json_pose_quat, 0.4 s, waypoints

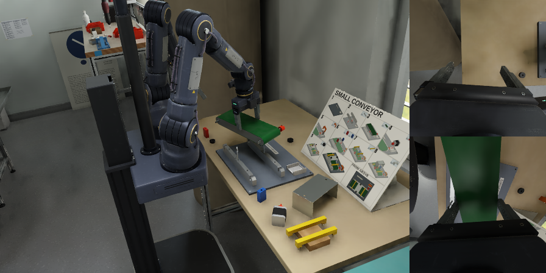R 375 -82 173, 8 3 -100, 95 30 9, 91. L 308 339 175, 47 -5 -88, -9 -100 1, 110. Base. Camera -131 -1217 789, 23 85 -47, 94 -32 -11
{"right": {"position": [0.375, -0.082, 0.173], "rotation": [0.023, 0.590, 0.806, 0.036], "gripper": 0.091}, "left": {"position": [0.308, 0.339, 0.175], "rotation": [0.014, 0.969, -0.044, 0.242], "gripper": 0.110}, "base": [0.000, 0.000, 0.000]}

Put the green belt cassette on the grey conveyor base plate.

{"right": {"position": [0.351, -0.152, 0.172], "rotation": [0.030, 0.691, 0.721, 0.036], "gripper": 0.082}}
